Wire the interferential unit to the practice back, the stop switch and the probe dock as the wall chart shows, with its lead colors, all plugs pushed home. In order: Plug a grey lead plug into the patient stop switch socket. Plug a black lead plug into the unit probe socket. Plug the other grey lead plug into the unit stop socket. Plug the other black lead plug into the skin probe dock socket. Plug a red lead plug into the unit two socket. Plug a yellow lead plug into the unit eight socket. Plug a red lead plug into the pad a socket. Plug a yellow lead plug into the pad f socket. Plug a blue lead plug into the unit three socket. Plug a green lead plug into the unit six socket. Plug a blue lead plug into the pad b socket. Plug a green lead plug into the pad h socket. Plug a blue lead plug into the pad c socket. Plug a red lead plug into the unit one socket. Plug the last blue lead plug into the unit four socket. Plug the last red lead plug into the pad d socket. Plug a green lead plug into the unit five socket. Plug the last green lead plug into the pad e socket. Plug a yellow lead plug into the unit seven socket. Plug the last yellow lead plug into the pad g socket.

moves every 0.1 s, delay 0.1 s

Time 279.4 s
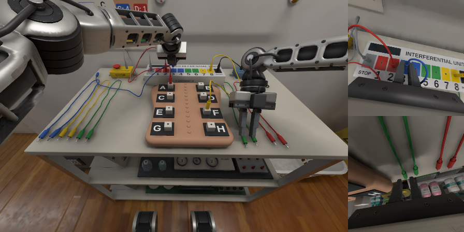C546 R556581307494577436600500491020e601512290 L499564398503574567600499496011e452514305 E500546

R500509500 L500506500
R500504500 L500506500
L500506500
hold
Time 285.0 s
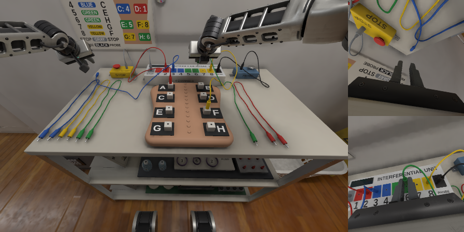C546 R528560398499564577600500501011e573506302 L400564401486566574406515469020e398515289 E500546

L490522525499509512500
L496517518500503504500
L499509510
hold
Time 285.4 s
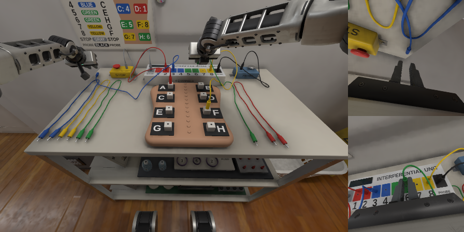C546 R528560398499564577600500501011e573506302 L396574411485565574402500480020e408527298 E500546

R500500500 L501499501500500500500
hold
L501500500
hold
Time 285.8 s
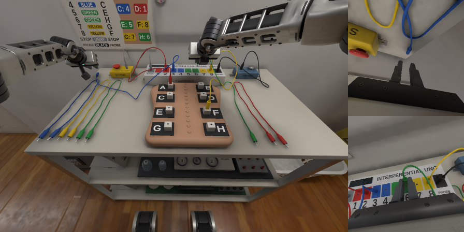C546 R528560398499564577600500501011e573506302 L396574411485565574402500480020e410528299 E500546

R499501500 L500501500
R496504499501500500500 L500507500
R494508499 L500514500
R496509499 L500517500500501500500
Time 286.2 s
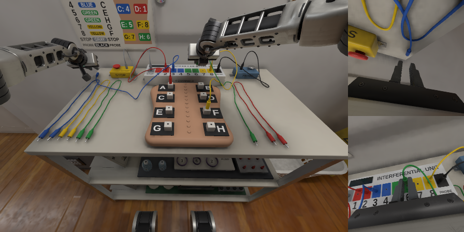C546 R527561398499564577600500501011e572507302 L396576411485565574402500480020e410529299 E500546

R499507500 L500518500
R500507500 L500515500
R500507500 L500511500
R500506500 L499505500
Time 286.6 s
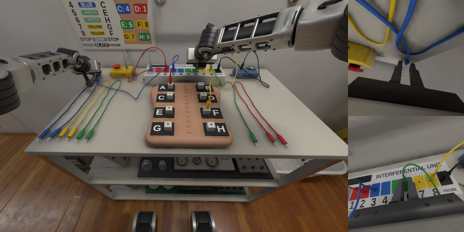C546 R526565398499563577600500501011e571508303 L396583411486565574402500481020e411533300 E500546

R500505500
R500505500500500500500
hold
hold
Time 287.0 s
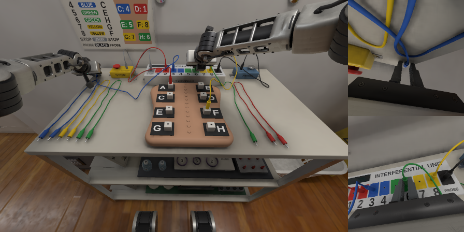C546 R526566398500563578600500501011e571509303 L396584411486565574402500481020e412534300 E500546

R500507499 L500500500500500500480
R500512498
R500514498e504511502
R500515498e505513502
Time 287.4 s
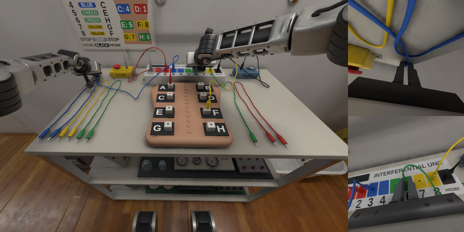C546 R526568398500562579600499501011e571510304 L396584411486565574402500481011e412534300 E500546

R500515498
hold
R500507498
R500503499
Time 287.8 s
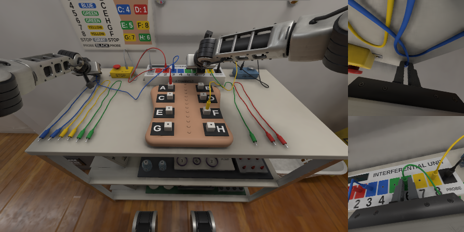C546 R526569398499561579600500501011e573513304 L396584411486565574402500481011e412534300 E500546

R500500499
R500498499
hold
R500498499
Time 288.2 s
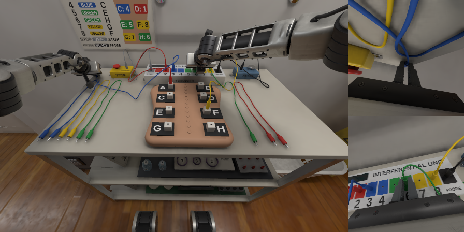C546 R526569398499563578600500501011e573513304 L396584411486565574402500481011e412534300 E500546

hold
hold
R500500500
hold
hold
hold
R500500500500500500514
R500500500500500500509
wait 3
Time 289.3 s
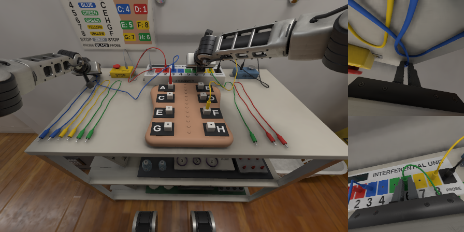C546 R526569398499563578600500501011e572513304 L396584411486565574402500481011e412534300 E500546

hold
R500495497 L501496498
R502484491 L503485493
R504476484497500500500 L506472488500499499500
